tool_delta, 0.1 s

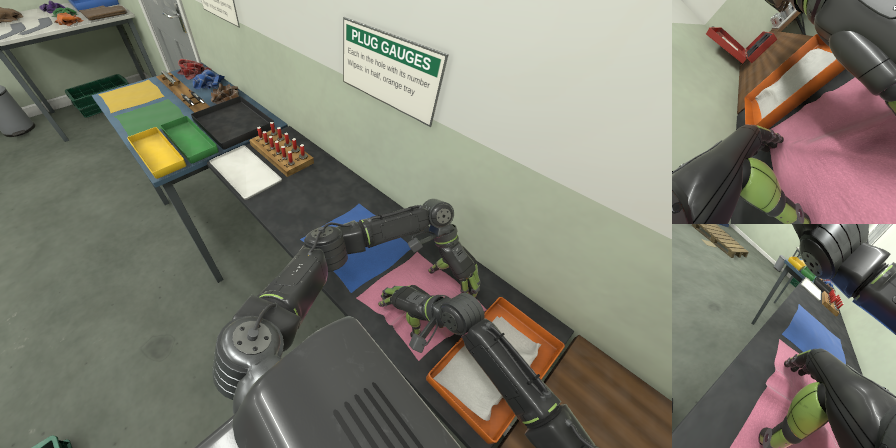R 152 778 354, -4 100 4, -64 -5 77, 95, tips 17 -4 123, 21 106 124, 4 107 125, -13 107 122, -28 103 103. L 304 780 455, 1 100 0, -65 1 76, 96, tips 15 12 123, 21 -106 124, 4 -107 125, -13 -107 122, -28 -102 103. Base. Camera 794, -1 75 66, 100 1 0

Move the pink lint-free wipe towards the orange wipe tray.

R500499497500500500488t499511503i500495501m500493500r500494500l500495503 L500501496499500500493t500489501i500509501m501509500r500506500l500505503 B500500500
